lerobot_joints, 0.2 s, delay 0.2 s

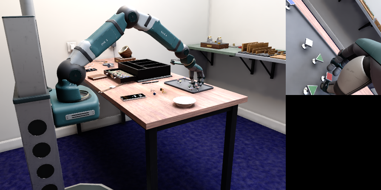R joints -6 46 81 14 -8, 754 86 28, 6 -8 -99, 97 22 4, 23, tips 15 27 124, 21 65 125, 4 66 125. Torso joints 469. Base. Camera -80 -1011 419, 39 87 -31, 91 -42 -3
{"j1.pos": -6.2, "j2.pos": 45.8, "j3.pos": 80.7, "j4.pos": 13.7, "j5.pos": -8.1, "grip.pos": 24, "thumb_x.pos": 15.3, "thumb_y.pos": 27.4, "thumb_z.pos": 124.1, "index_x.pos": 21.0, "index_y.pos": 65.5, "index_z.pos": 125.1, "middle_x.pos": 3.8, "middle_y.pos": 65.5, "middle_z.pos": 125.1, "t1.pos": 469.0, "forward.pos": 0.0, "left.pos": 0.0, "turn_left.pos": 0.0}

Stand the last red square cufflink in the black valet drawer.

{"j1.pos": -6.3, "j2.pos": 45.8, "j3.pos": 80.8, "j4.pos": 13.6, "j5.pos": -8.1, "grip.pos": 15, "thumb_x.pos": 15.3, "thumb_y.pos": 31.4, "thumb_z.pos": 124.1, "index_x.pos": 21.0, "index_y.pos": 61.5, "index_z.pos": 125.1, "middle_x.pos": 3.8, "middle_y.pos": 60.5, "middle_z.pos": 125.1, "t1.pos": 469.0, "forward.pos": 0.0, "left.pos": 0.0, "turn_left.pos": 0.0}
